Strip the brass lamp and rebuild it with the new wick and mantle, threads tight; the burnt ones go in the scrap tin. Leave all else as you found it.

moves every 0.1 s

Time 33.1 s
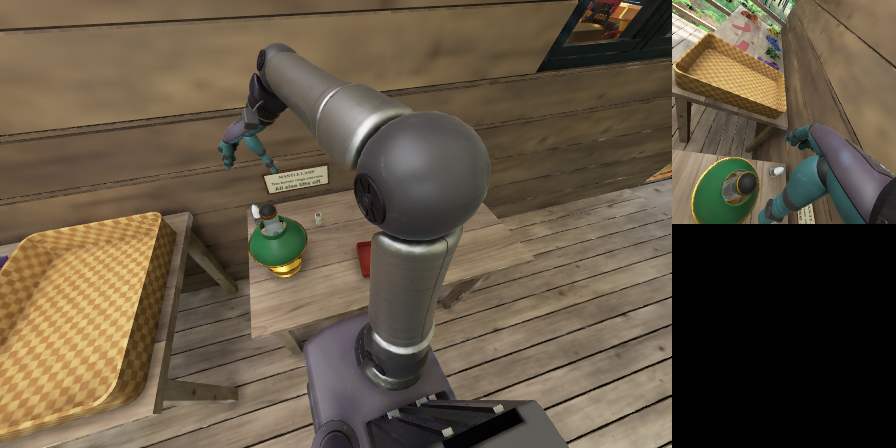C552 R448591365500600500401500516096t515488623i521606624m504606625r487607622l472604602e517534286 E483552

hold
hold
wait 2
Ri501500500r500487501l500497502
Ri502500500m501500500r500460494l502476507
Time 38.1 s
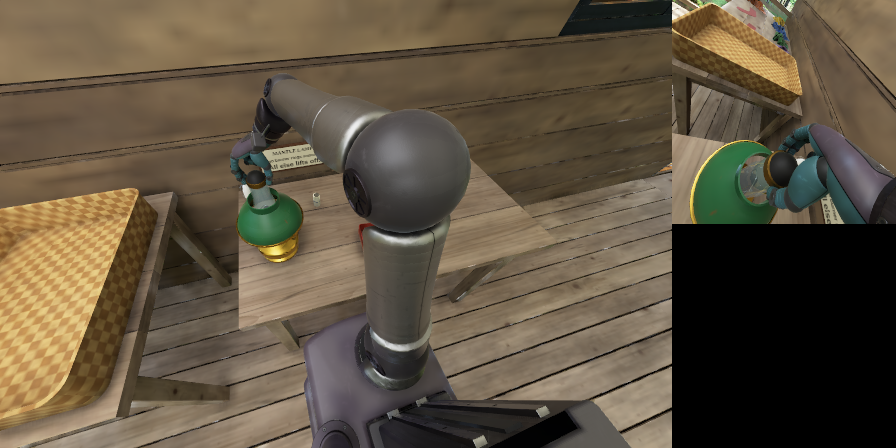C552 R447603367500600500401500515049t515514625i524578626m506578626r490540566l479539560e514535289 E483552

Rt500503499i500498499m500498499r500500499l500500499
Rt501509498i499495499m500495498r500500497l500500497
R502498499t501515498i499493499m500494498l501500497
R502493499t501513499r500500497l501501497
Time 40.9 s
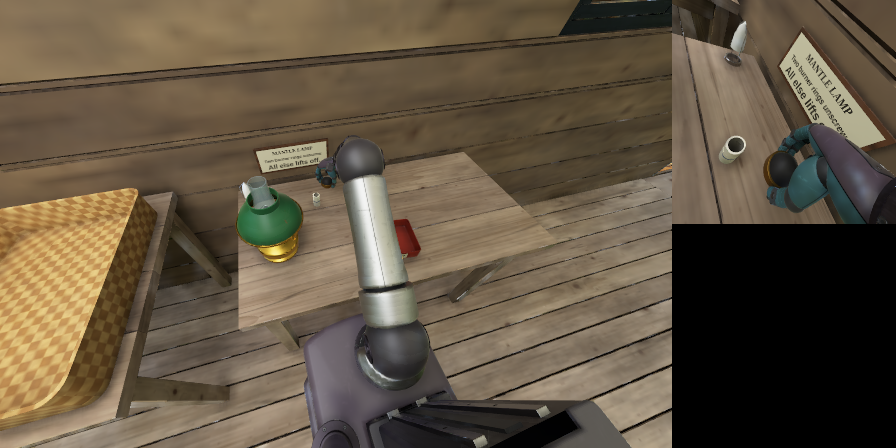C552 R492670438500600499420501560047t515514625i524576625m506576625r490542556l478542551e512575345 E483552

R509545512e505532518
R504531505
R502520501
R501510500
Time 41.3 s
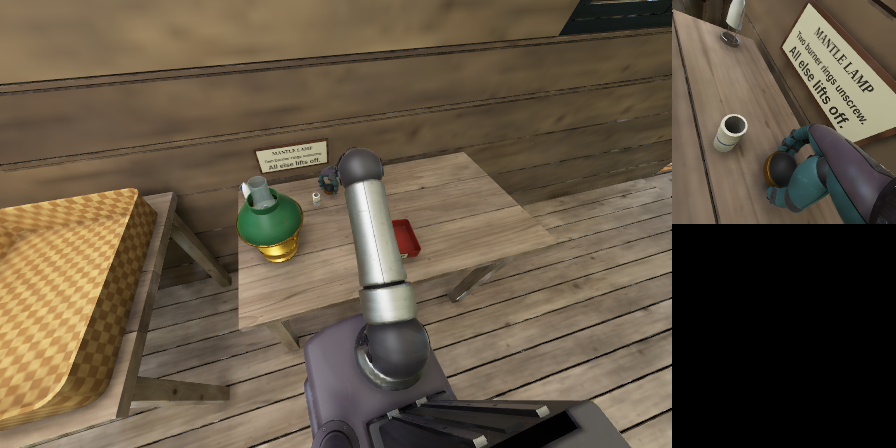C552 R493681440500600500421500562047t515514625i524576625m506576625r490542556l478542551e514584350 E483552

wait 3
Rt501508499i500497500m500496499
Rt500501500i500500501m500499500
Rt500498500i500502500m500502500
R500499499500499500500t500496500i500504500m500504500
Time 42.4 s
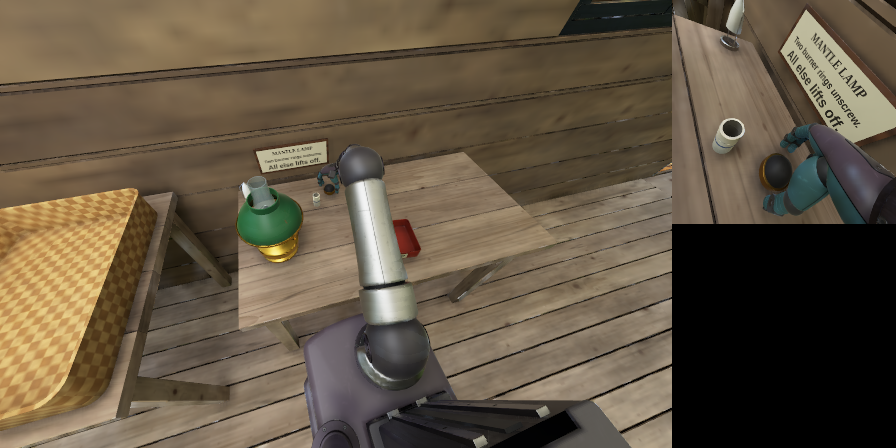C552 R493676441500600500421500561073t515503625i524590626m506591626r490540561l479539555e514583349 E483552

R496449491500499500500r500500503l500500502
R491440483500497500500r500500502l500500502
R485433474500494500500r500500502e491459471
R480431466500492500500r500500502l501500502e490457466
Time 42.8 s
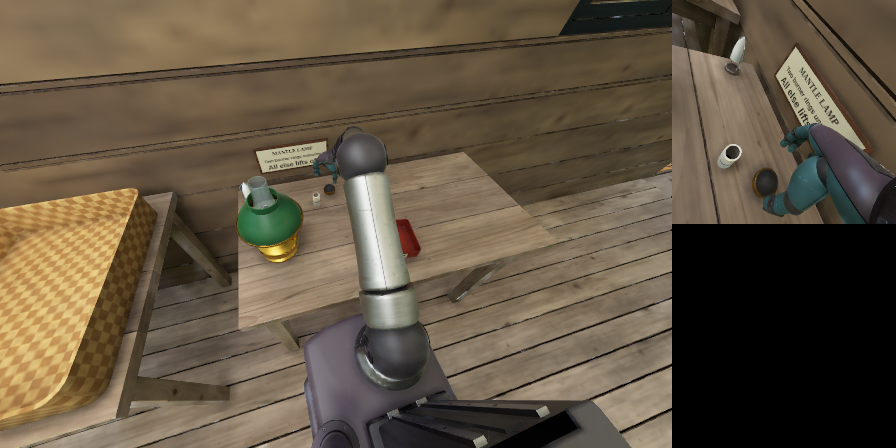C552 R490656435500600500418500558073t515503625i524591625m506591626r490540564l478539557e512571342 E483552

R477431461499490500500r500500502e491457462
R475432457499490500500r500500502l500500502e493459460
R474434455499490500500e495461458
R473436453500490500500l500500501e497464457
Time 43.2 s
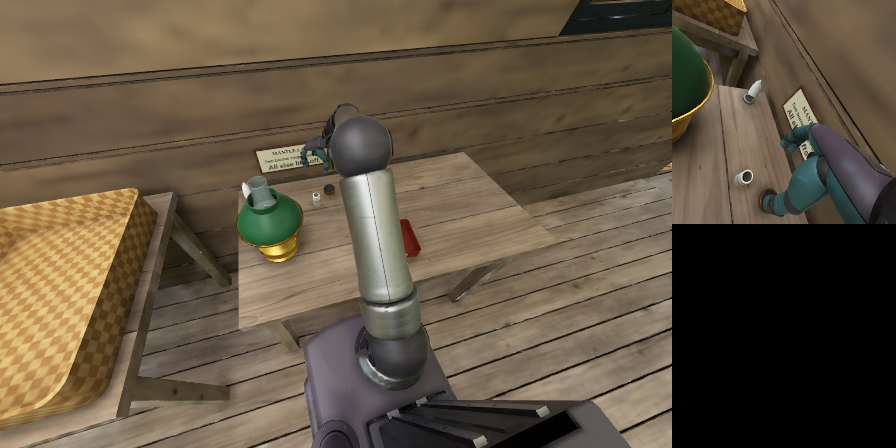C552 R481634421500600500412500548073t515503625i524591625m506591626r490540566l478539559e510556329 E483552

R472437451500489500500e498468456
R471438450500489500500e499471457
R471440448499490500500
R470441447499490500500
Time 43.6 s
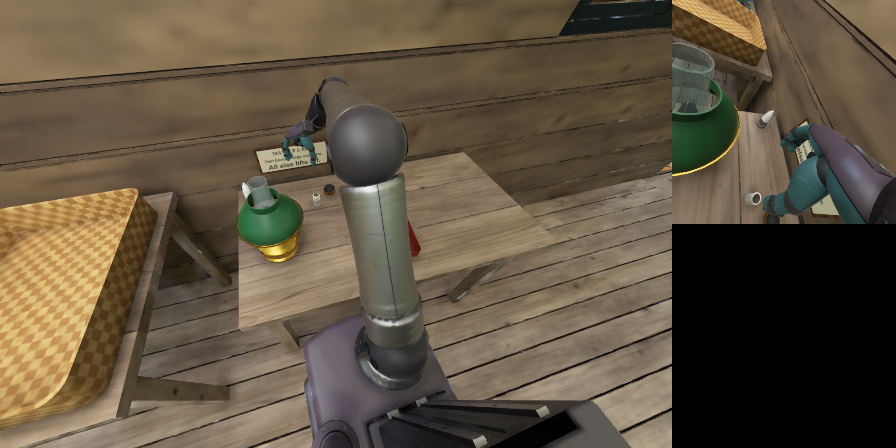C552 R471613405500600501407500537073t515503625i524591625m506591626r490540566l479539559e509545313 E483552

R469444446499490500500
R468446445499489500500
R467449443500489500500
R466454441500490500500
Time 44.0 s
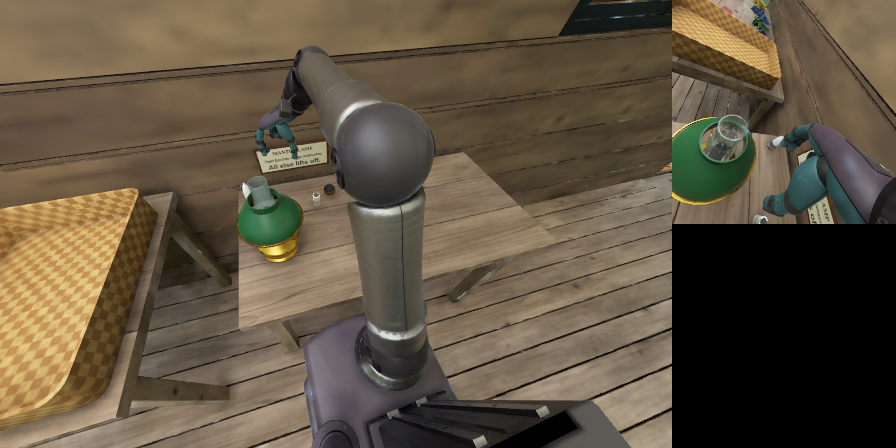C552 R459595386501600501403500525073t515503625i524591625m506591626r490540566l479539559e511539300 E483552

R467466442500491501500
R470481447499493501500
R477503459499495500500
R484520471499497500500
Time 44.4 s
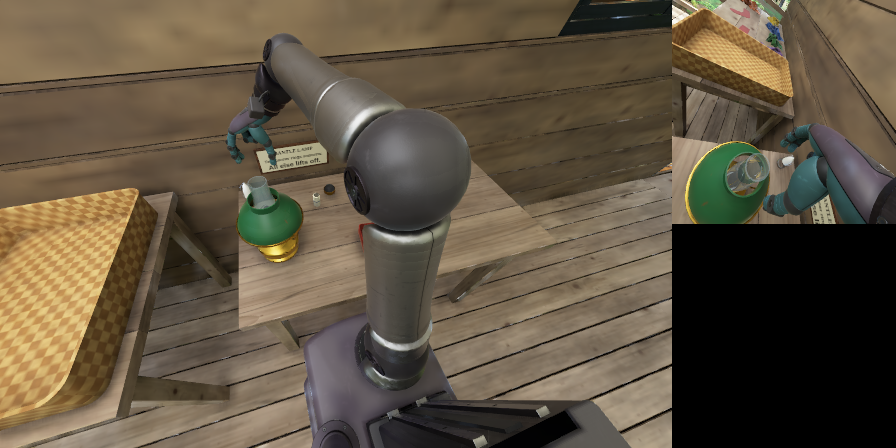C552 R449590370500600500402500518073t515503625i524591625m506591626r490540566l479539559e515535290 E483552

R492529484500498500500
R498528492
R500519497
hold
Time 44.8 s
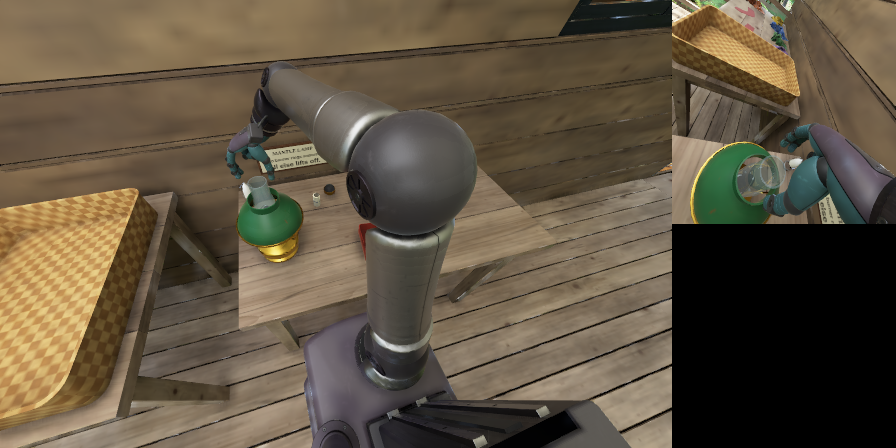C552 R447599367500600500401500516073t515503625i524591625m506591626r490540566l479539559e515535288 E483552

hold
hold
R502500499
hold
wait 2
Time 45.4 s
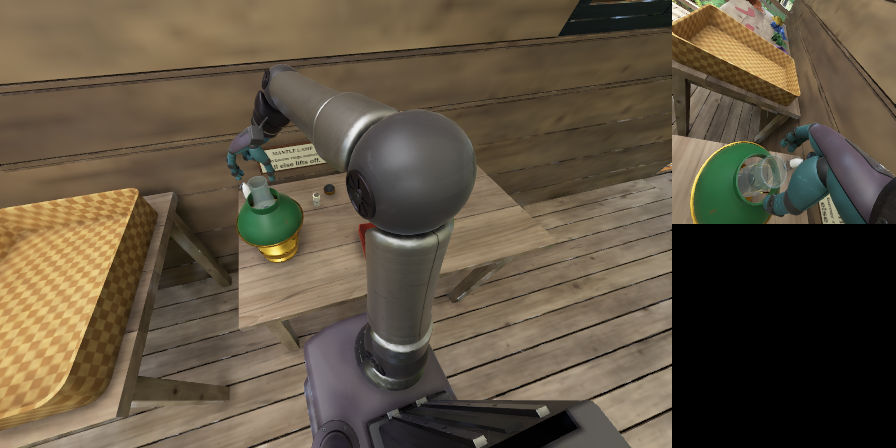C552 R448599367500600500401500516073t515503625i524591625m506591626r490540566l479539559e515535288 E483552

R501507499t500499500
R501516499t500504500i500498500m500498500r500500499
R501525500t500502500i500499500m500499500r500500501
R501528500t500503500i500498500m500498500r500500499
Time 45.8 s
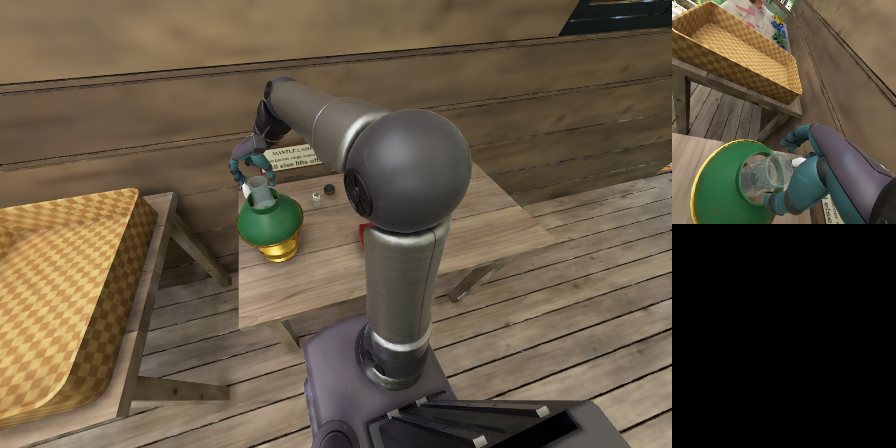C552 R447605367500600500401500516070t515505625i524589625m506590626r490540566l479539559e514535289 E483552

R501525500t500499500i499500500m500500499r500500501
R501518499i500501500
R501510499i500501500
Rm500500501
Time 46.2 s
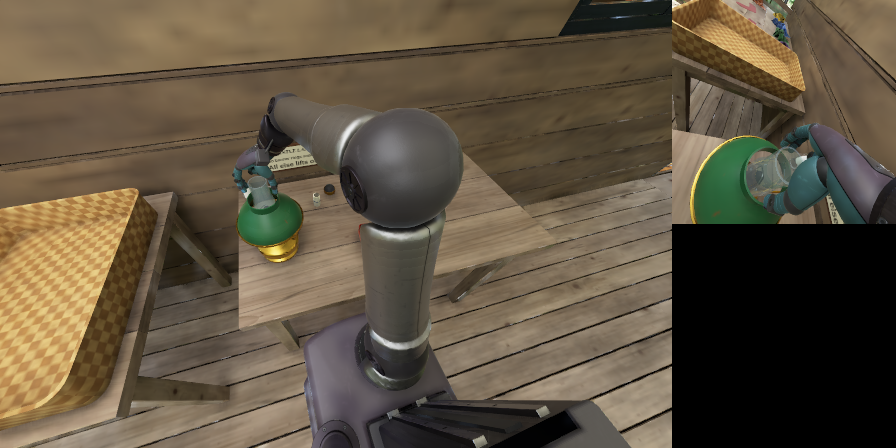C552 R447611367500600500401500516071t515504625i524590625m506590625r490540567l479539559e514536290 E483552

hold
hold
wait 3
Rt500510500i500489500m500488500
hold
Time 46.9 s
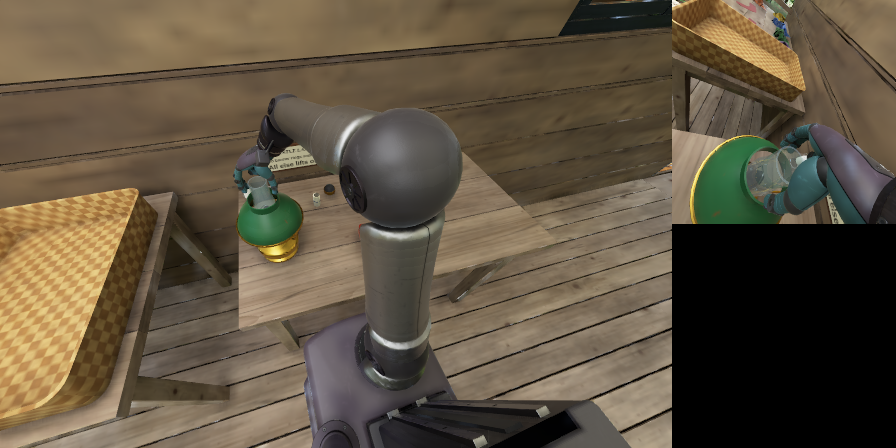C552 R447611367500600500401500516065t515506625i524587626m506586626r490540567l479539559e514536291 E483552

R502499499500499500500t500510500i500489500m500488500
Rt500509500i500489500
Rt500509500i500495500m500494500
Rt500504499m500496498r500500499
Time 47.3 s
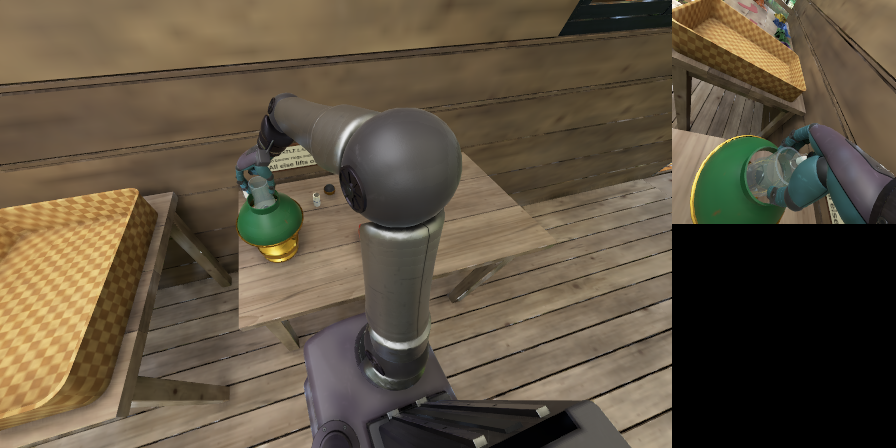C552 R447611367500600500401500515046t515515625i524576626m506576626r490540567l479539559e514536291 E483552

Rt502520496i499491498m500489496r500500497l500500498
R501499499t503534490i498483496m500483494l501500497
R501493499t504538488i498481495m500481493r500500497
R501484499t504540487i498478495m499478493r500500497l501501497
R501471499i498478494r500500497
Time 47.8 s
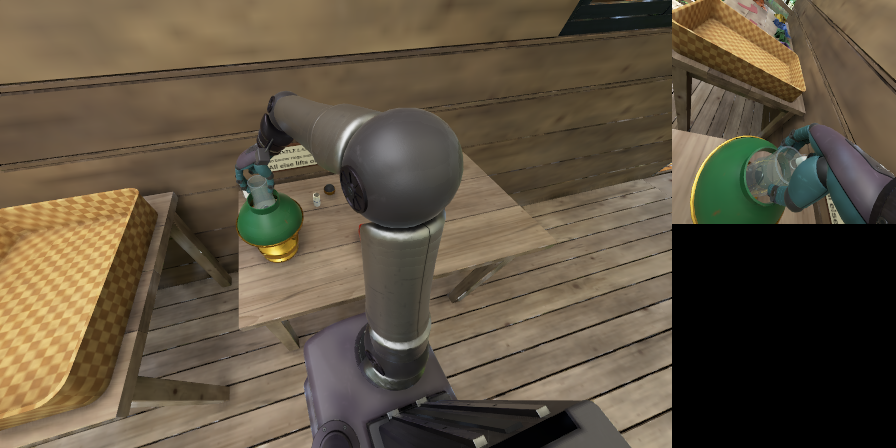C552 R447610367500600500401500516042t515517624i524575626m506574625r490540562l479539556e514535290 E483552

R501460499r500500497l500500498
R501451499t503538488i497480495m500480493r500500497l500500498
R502447500t503535490i497482496m501482494l500500498
R502446500t502532491i498483496m501484495r500501497l500501498
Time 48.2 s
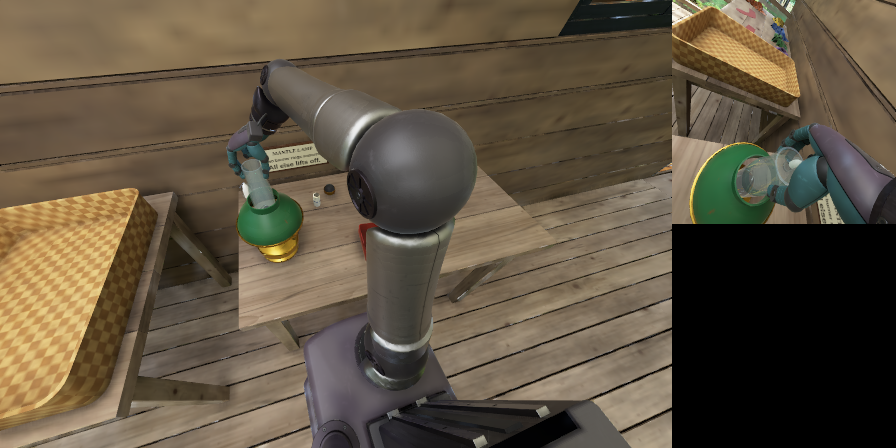C552 R447595367500600500401500515042t515516625i524574625m506573626r490540559l479540553e515535288 E483552

R502446500t502530492i498484496m500485495
R501446499t502528493i498485497l500501499e496501500
R502447499t502527493i498486497m500486495r499501499l500501499
R506453500
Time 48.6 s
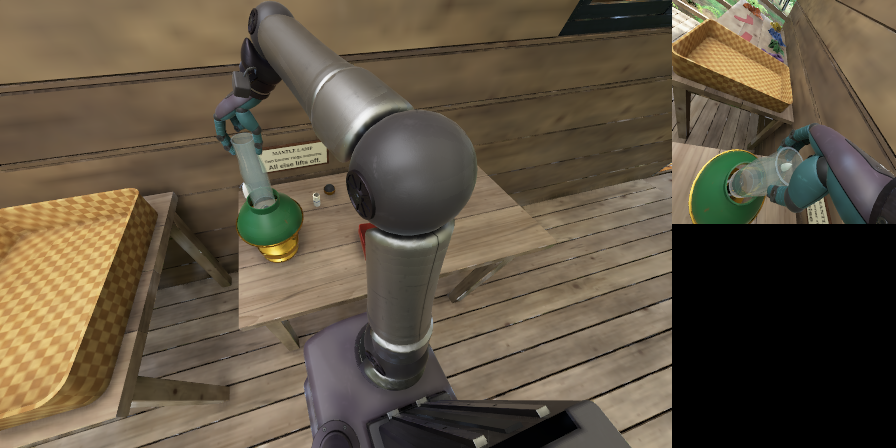C552 R447577367500600500401500516043t515516625i524574625m506573626r490541557l478541551e515535288 E483552

R514460504t502529493i498485497r500502499
R532473510500503500500t502534490i498483496m499483494
R549484516500506500500t503537489i497481496m499482494
R564496520500510500500
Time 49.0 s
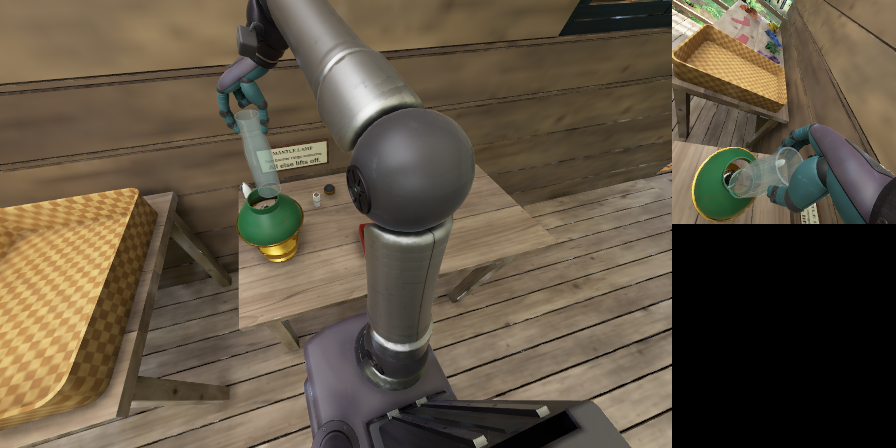C552 R456567370500600500402500518042t515516624i524574626m506573626r490543556l478542551e516535289 E483552

R572506524500514500500i497481495
R575515525500516500500t503535490
R576519525500517500500t503534490i498482495m500483494
R575523525500517500500t502533491i498483496
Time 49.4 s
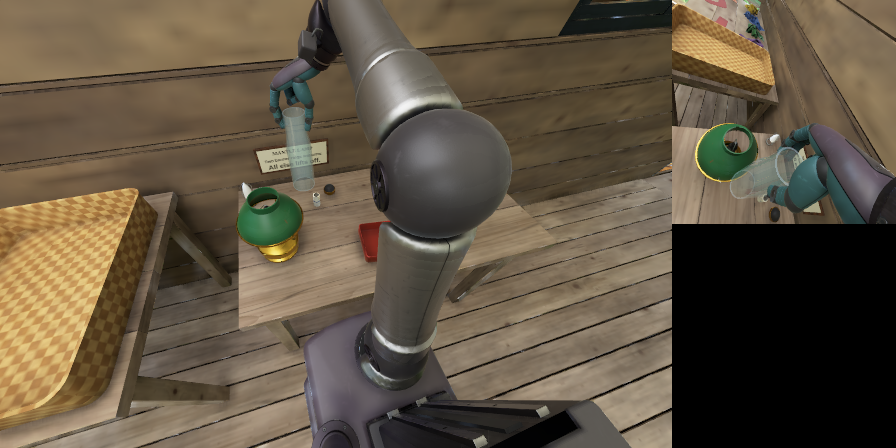C552 R480571378500600500406500535042t515516624i523574626m506573626r490543556l478542551e520534287 E483552

R575525525500517500500
R574528524500517500500t502532492i498484496m500484495
R573530524500518500500
R572531523500518500500
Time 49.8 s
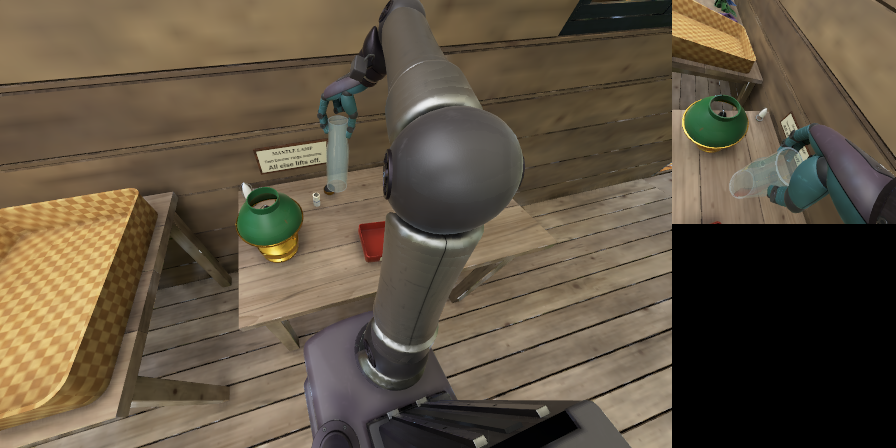C552 R504580387500600500415500553043t515516625i524574626m506573626r490543556l478542551e522534288 E483552

R571533523500518499500e500504519
R570535523500517499500
R569537523501517499500
R569539523501517500500
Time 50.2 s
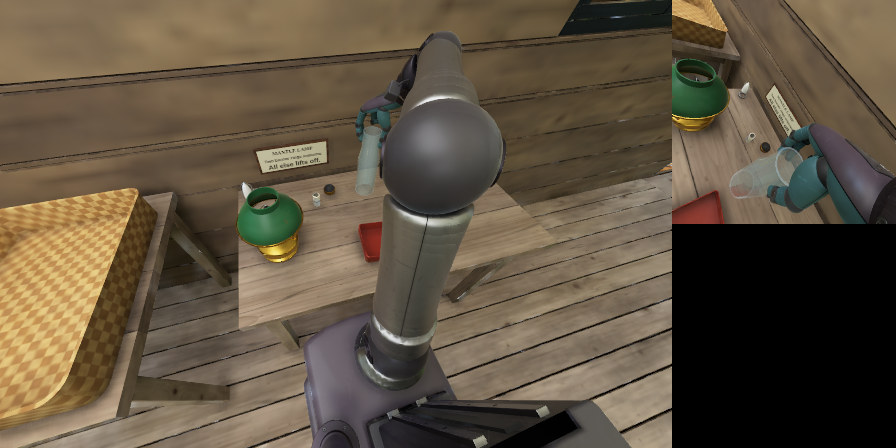C552 R528592395500600500428500569043t515516625i524574626m506573626r490543556l478542551e523536295 E483552

R568541522500517500500
R566543521500517500500
R564545521500517499500
R561549520501518499500
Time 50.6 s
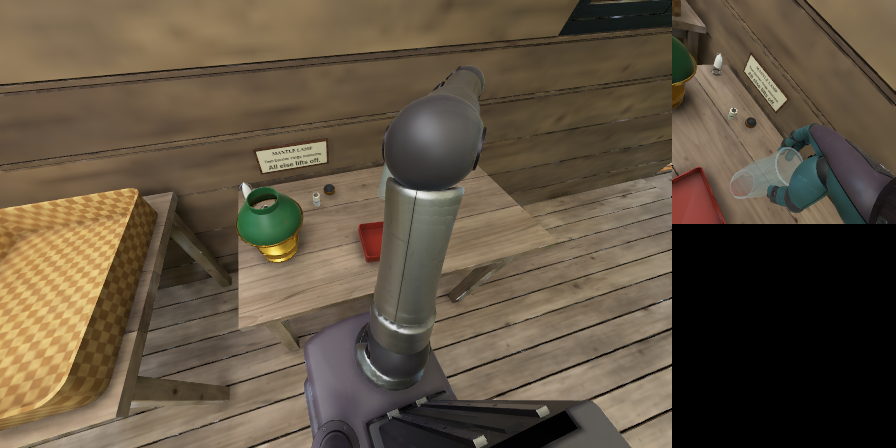C552 R550607403500600499443500582043t515516625i524574626m506573626r490543556l478542551e526540307 E483552

R558552519501517499500e512520538
R552557517501516500500
R545559514500513500500
R531555509500509500500
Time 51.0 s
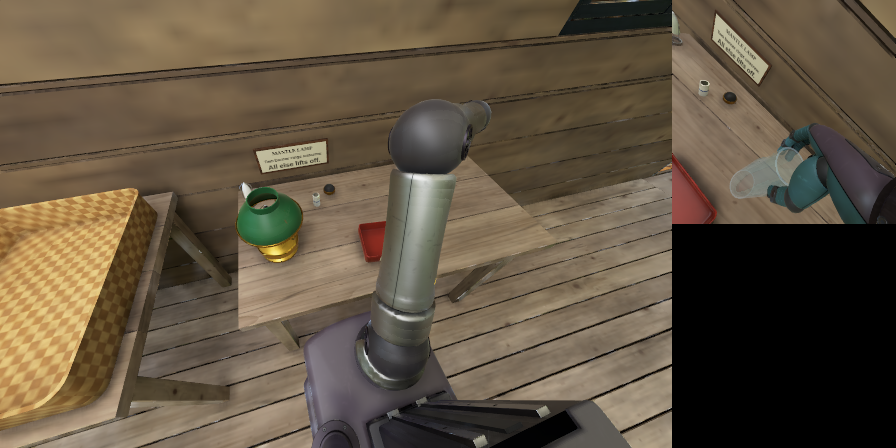C552 R568625409500600500459500591043t515516625i523574626m506573626r490543556l478542551e531547320 E483552

R519546505
R508532501
R503521500
R500511499
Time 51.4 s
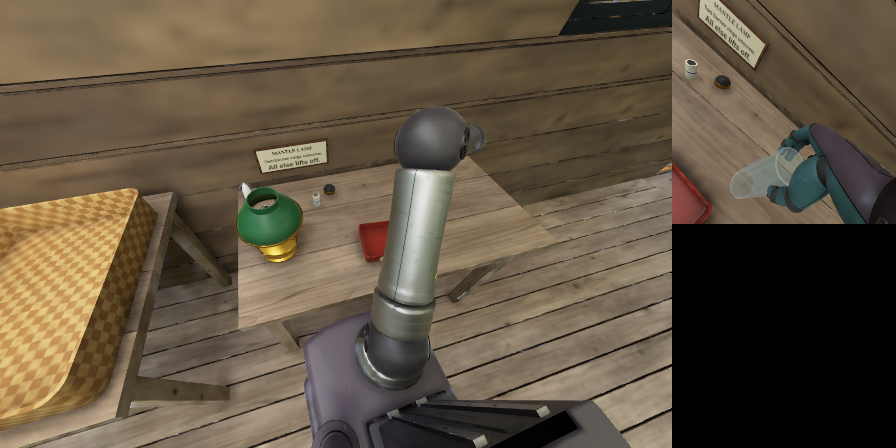C552 R573639410500600500463500593043t515516625i523574626m506573626r490543556l478542551e535551325 E483552

Rt501531492m500485495
hold
hold
Rt501516498i499492499m500492498
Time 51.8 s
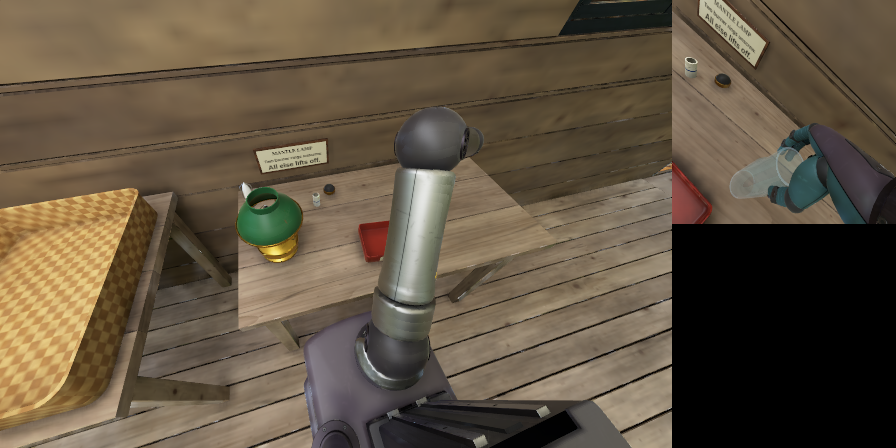C552 R573640410500600500463500593043t514516624i524574626m506573626r490543556l478542551e535551326 E483552

Rt501500500i500500501m500499500
Rt501498500i500502500m500502500
R500500499500499500500t500497500i500504500m500504500
Rt500492499i500510499m500511499r500499502l500499501
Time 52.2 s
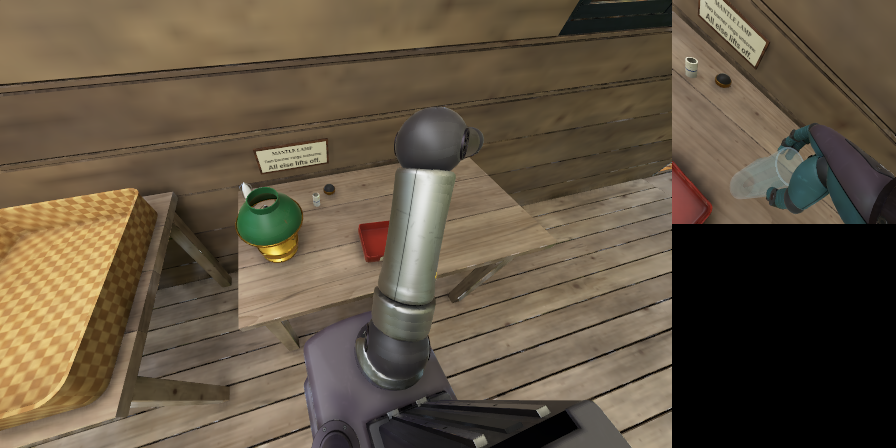C552 R573640410500600500462500593050t515512625i524578626m506577626r490543556l478542551e535551326 E483552

R500498499t500481499i500521499m500521499r500497503l501497503
R500492499t500476498i500524499m500528499r500498506l501498505
R500484499r500499504
R500473499t500493499m501510500l500500502
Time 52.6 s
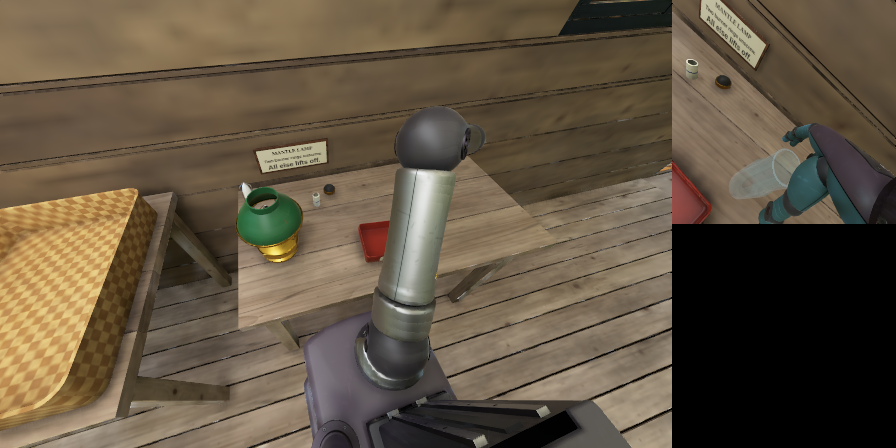C552 R573637410500600500462500592096t515488623i524603625m506606625r491540562l479539556e535551325 E483552

R498463498500499500500i500503499r500500502l500500502
R490456495500498500500e488488485
R478454491500496500500r500500502l500500502
R459455485500492500500r500500502l500500502
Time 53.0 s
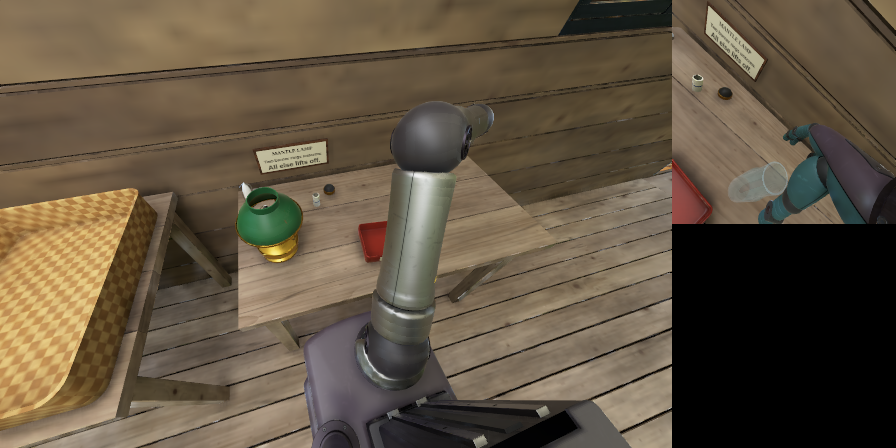C552 R569623409500600500459500591096t515488623i524606624m507607625r491540564l478539558e532547320 E483552

R445459480500488500500
R434464475500484500500r500500502
R429469474500482500500
R426474473500481500500
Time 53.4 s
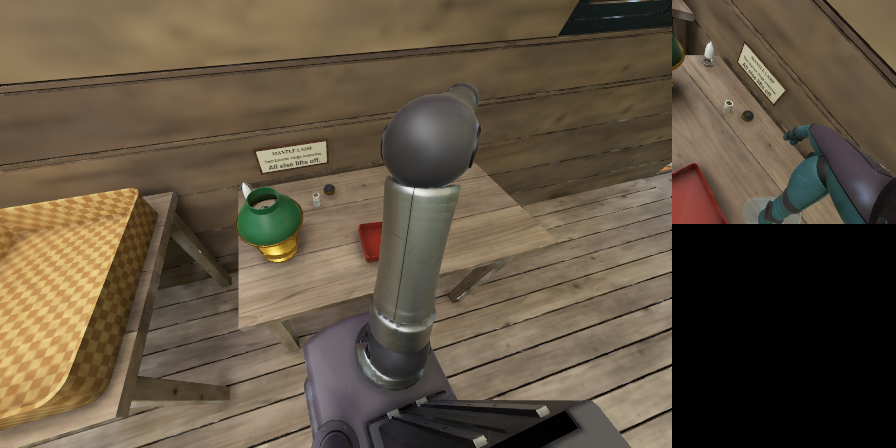C552 R547611401500600500443500582096t515488623i524606624m507607625r491540566l478539559e525540307 E483552

R425477472500481500500
R424480472500481500500
R424482472500482500500
R424484472500481501500
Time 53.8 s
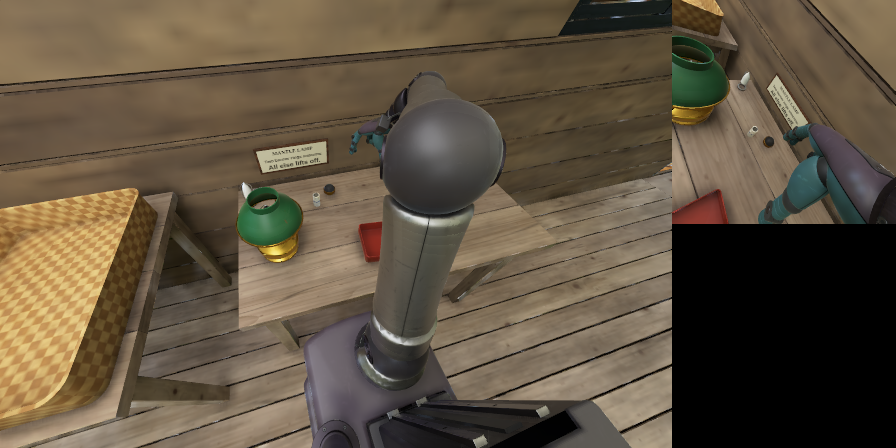C552 R521605393501600500427500568096t515488623i524606624m507607625r491540566l478539559e523535294 E483552

R424486472499481501500
R424488472499481501500
R424490471500481500500
R424493471500481500500
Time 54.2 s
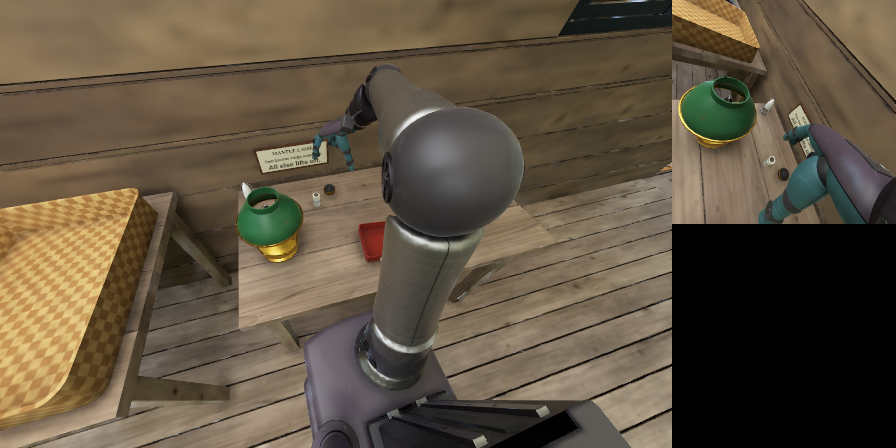C552 R495601384500600500414500550096t515488623i524606624m507607625r491540566l478539559e522534287 E483552

R423494471500481500500
R423497472500482501500
R423501472500482501500e487501502
R424507472500482501500
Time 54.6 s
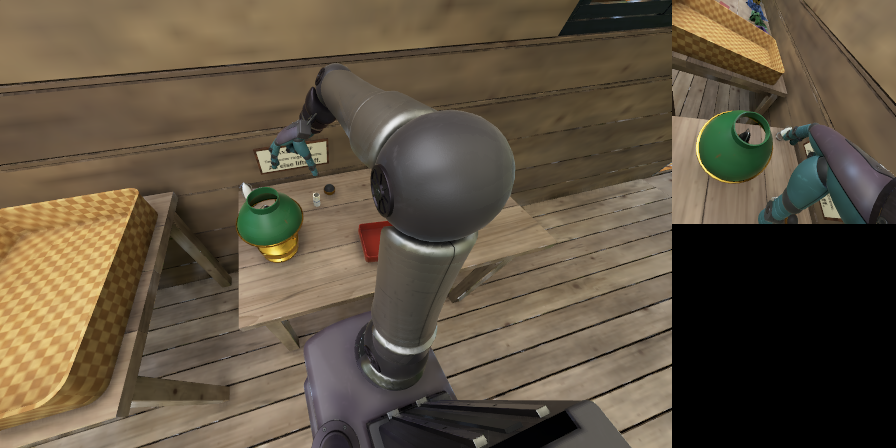C552 R469601375500600500405500531096t515488623i524606624m507607625r491540566l478539559e520534286 E483552

R427512472500483500500
R440520477500488501500
R455527482500492501500
R475530489
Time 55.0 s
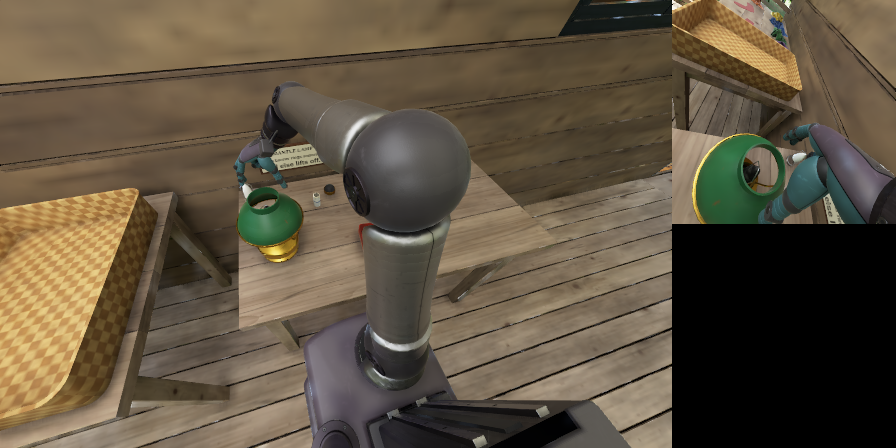C552 R449608368500600500401500517096t515488623i524606624m507607625r491540566l478539559e514535289 E483552

R489527494
R498518498
hold
hold
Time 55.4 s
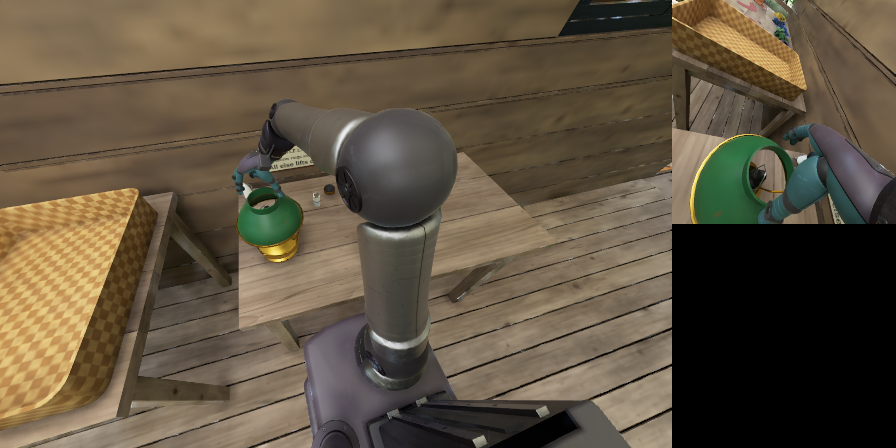C552 R447614367500600500401500516096t515488623i524606624m507607625r491540566l478539559e513536291 E483552

hold
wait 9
R501504499
R501510499
R501516499
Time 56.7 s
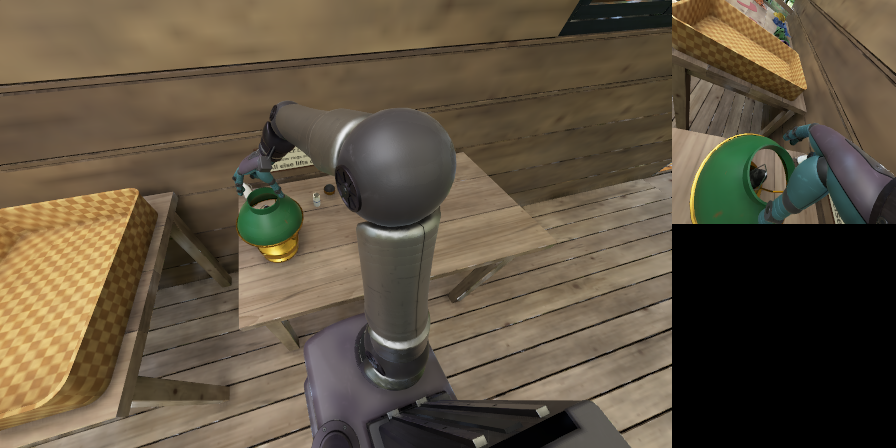C552 R447615367500600500401500516096t515488623i524606624m507607625r491540566l478539559e513536291 E483552

R501518499
R501515499
R502512499
hold
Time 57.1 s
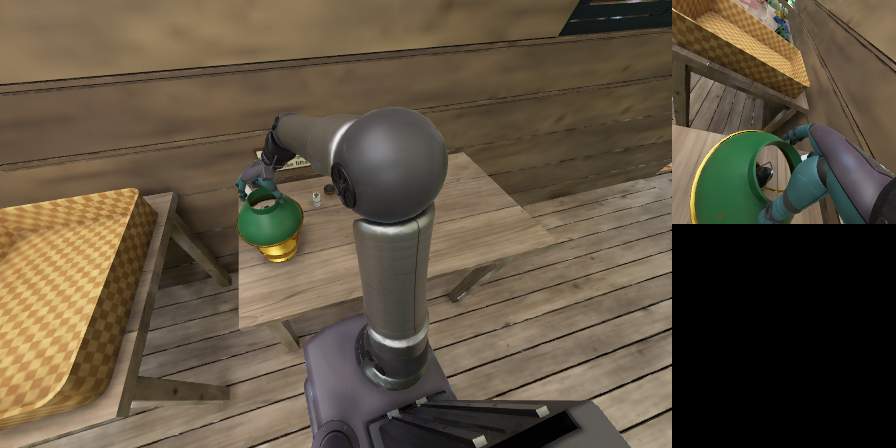C552 R447621367500600500401500516096t515488623i524606624m507607625r491540566l478539559e512536293 E483552

hold
R501500500
hold
hold
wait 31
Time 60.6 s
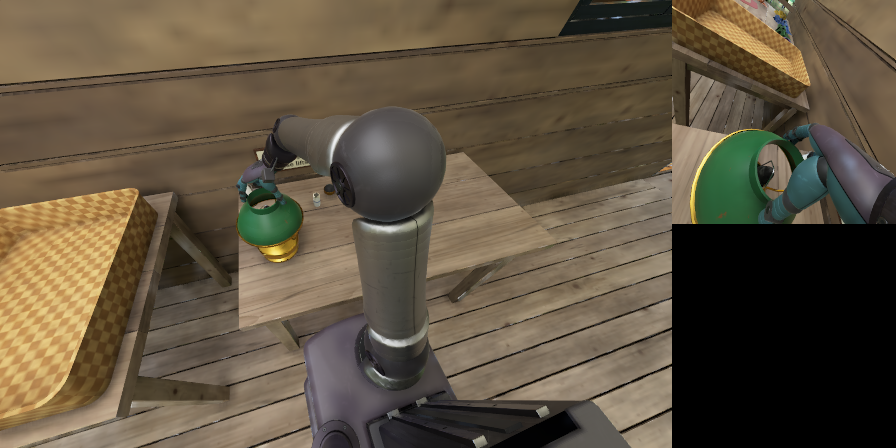C552 R447622367500600500401500516096t515488623i524606624m507607625r491540566l478539559e512537293 E483552

Rt500510501i500491501m500489500
Rm500487500
R501499499500499500500t500508501i500492501m500489500
Rt500503501i500498501m499500500
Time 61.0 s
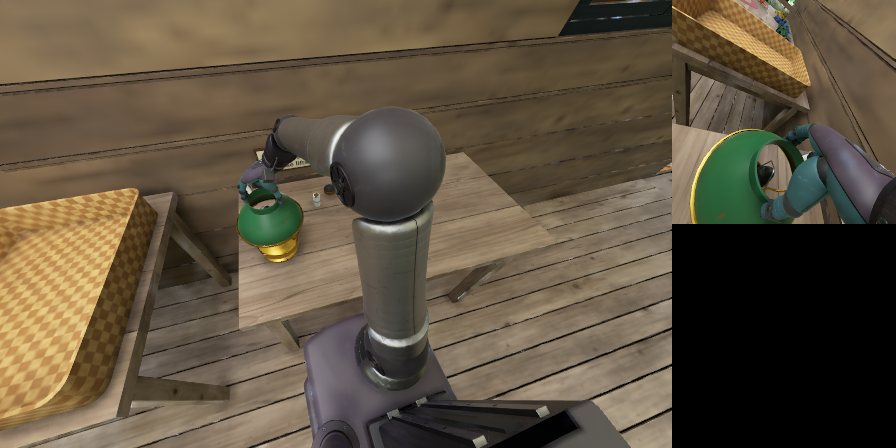C552 R447622367500600500401500516088t515494624i524598625m507597625r491540566l478539559e512537293 E483552

Rt500513502i500494501m500497500r499500499l501500499
Rt501524502i499489501m500491500r500500497l501500497
Rt501531501i499485502m500486500r500500497
Rr500500497l501500497
R501493499t501529500i499484501r500500497
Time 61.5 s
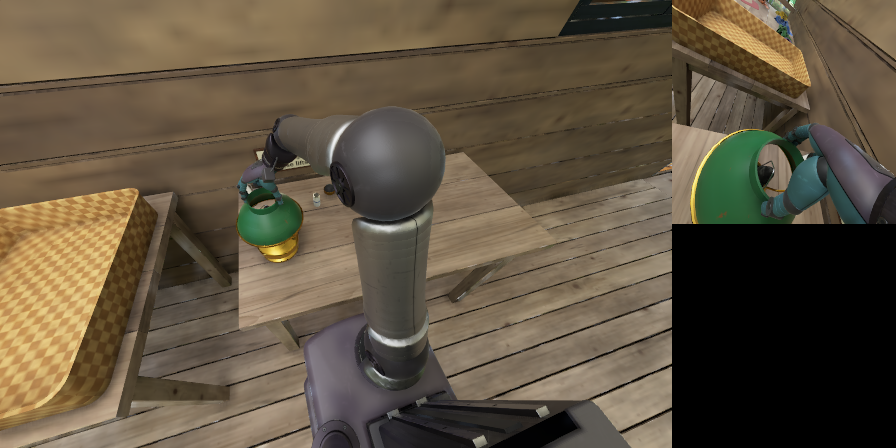C552 R447622367500600500401500515085t515497625i524598625m506597625r490540563l479539556e511537293 E483552

R501485499i499484501r500500497l500500498
R501471500r500500497l500500498
R502459500
R502450499t501528500r500501497l500501498
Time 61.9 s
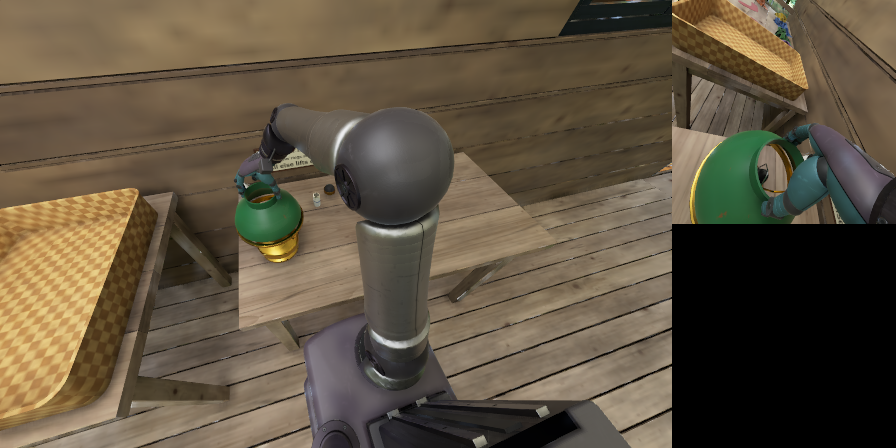C552 R447614367500600500401500515085t515498625i524597625m506597626r491540559l479539554e513536291 E483552

R503447499
R508451500
R518457501500501500500r499501499l500501499
R537465503500505500500
